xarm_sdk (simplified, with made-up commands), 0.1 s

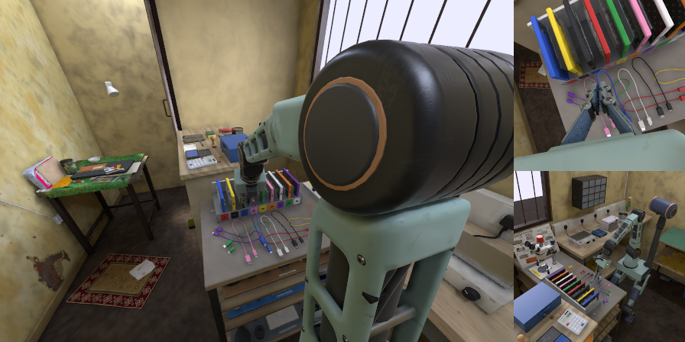R 521 -26 964, 41 -5 -91, -13 -99 -1, 2. Base. Camera 6 107 1391, 83 -27 -48, -31 -95 0
arm.set_servo_cartesian([520.9, -25.6, 964.2, -179.5, -24.7, -7.6])
arm.set_gripper_position(12)
base.move(0.0, 0.0, 0.0)

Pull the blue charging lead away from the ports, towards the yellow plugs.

arm.set_servo_cartesian([509.8, -25.7, 1009.1, -178.7, -23.3, -12.2])
arm.set_gripper_position(1)
base.move(0.0, -0.1, 0.0)
